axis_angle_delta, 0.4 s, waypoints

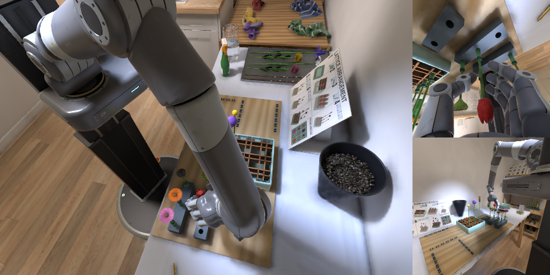R 494 -12 167, -51 4 -86, -31 -94 14, 20, tips 0 -22 175, 30 22 178, 0 22 178, -30 21 178. Base. Camera 682 -148 835, -42 42 -80, 79 60 -10

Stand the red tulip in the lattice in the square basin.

position: -0.8 0.3 0.0; rotation: -0.01 0.95 0.32 0.1; thumb: 0.0 -0.1 0.1; index: 0.0 -0.1 0.1; middle: 0.0 -0.1 0.1; ring: 0.0 -0.1 0.0
base: 0.0 0.0 0.0
